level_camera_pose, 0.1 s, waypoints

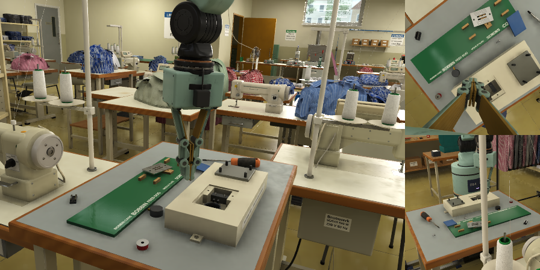R -19 305 741, -1 100 1, 91 1 42, 0. Base. Camera 417, 2 28 96, 100 -5 0
R495576435499600501591501542000 B500500500

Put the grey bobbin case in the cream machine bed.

R494575435506600497587496549042
